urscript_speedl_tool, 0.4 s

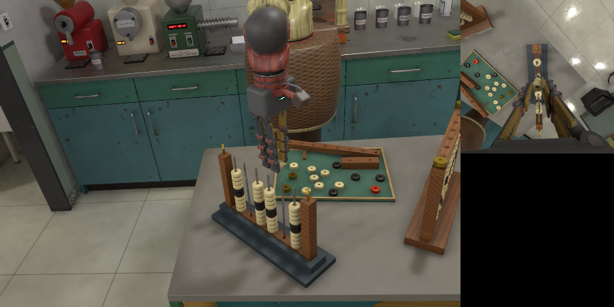R 39 499 735, 0 100 1, -75 1 -66, 25. Base. Camera 781, -7 54 84, 99 12 0

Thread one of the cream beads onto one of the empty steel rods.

speedl(in_tool([0.020, -0.004, 0.080, 0.00, 0.00, 0.00]), a=5)
rq_move(219)
set_base([0.000, 0.000, 0.000])
